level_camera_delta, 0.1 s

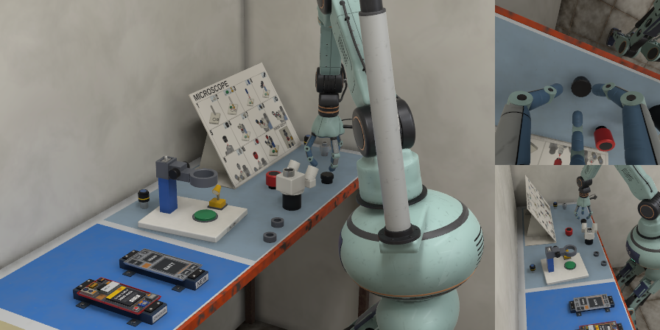R 222 864 2203, -1 100 1, -64 0 -77, 52, tips 0 -34 147, 29 17 146, -30 17 147. Base. Camera 1683, 0 37 93, 100 1 0

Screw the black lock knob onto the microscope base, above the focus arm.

R500502500500500500501t500500500i500500500m500500500 B500500500
